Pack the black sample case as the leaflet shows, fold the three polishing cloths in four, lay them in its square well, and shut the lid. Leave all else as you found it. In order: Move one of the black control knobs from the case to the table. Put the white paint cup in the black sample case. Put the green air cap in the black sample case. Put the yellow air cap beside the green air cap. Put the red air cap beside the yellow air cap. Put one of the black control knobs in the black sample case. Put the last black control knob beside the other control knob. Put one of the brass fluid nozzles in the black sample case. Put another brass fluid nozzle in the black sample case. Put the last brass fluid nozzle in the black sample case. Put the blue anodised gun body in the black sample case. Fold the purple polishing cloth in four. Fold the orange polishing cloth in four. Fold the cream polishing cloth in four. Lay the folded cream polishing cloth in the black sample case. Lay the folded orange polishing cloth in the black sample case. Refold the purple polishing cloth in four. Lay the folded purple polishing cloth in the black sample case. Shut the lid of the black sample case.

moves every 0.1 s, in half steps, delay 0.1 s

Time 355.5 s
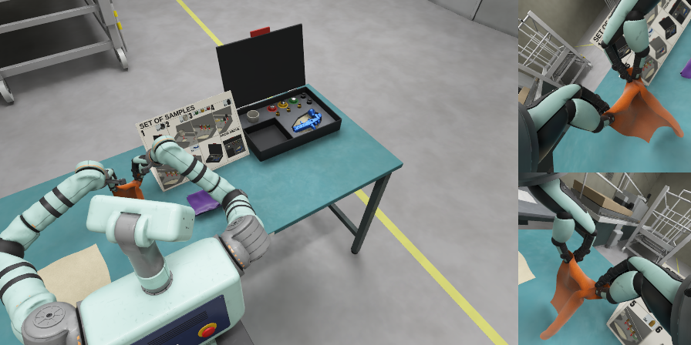C548 R393736455473594480423492564000t513538603i519545605m503545605e478744434 L376736443503600499526498403000t515463602i518451605m504453604e333707364

Rt501508497i498491497m500497499
Rt501505498i498494497m500498499
hold
Rt501506498i499493497
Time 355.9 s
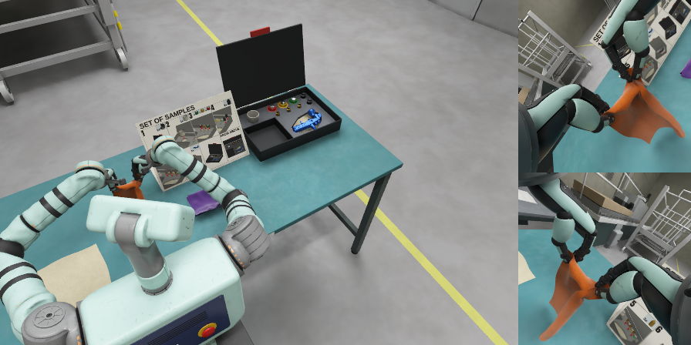C548 R393736455473594480423492564000t513537603i519546606m504545605e478744434 L376736443503600499526498403000t515463602i518451605m504453604e333707364

Rt501508497i499491497m500497499
Rt502510496i499490496m500496498
Rt502512496i499488496
Rt502513494i499488495m500495497
